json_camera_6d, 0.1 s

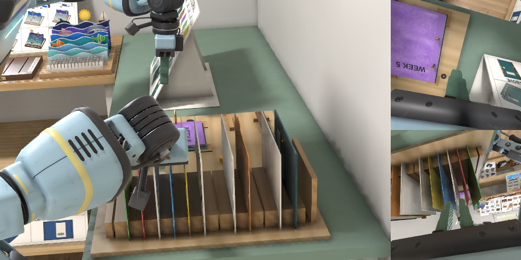R -69 54 1079, -1 27 96, -100 7 -3, 14. L -79 -129 1651, -4 93 37, -6 -38 92, 0. Base. Camera 628, -5 -92 -38
{"right": {"position": [-0.069, 0.054, 1.079], "rotation": [0.074, 0.962, -0.264, -0.997, 0.069, -0.030], "gripper": 0.014}, "left": {"position": [-0.079, -0.129, 1.651], "rotation": [-0.998, -0.012, -0.070, -0.060, -0.377, 0.924], "gripper": 0.000}, "base": [0.000, 0.000, 0.000]}

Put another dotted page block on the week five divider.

{"right": {"position": [-0.069, 0.055, 1.083], "rotation": [0.072, 0.962, -0.264, -0.997, 0.067, -0.029], "gripper": 0.014}, "left": {"position": [-0.079, -0.129, 1.651], "rotation": [-0.998, -0.010, -0.069, -0.060, -0.377, 0.924], "gripper": 0.000}, "base": [0.000, 0.000, 0.000]}
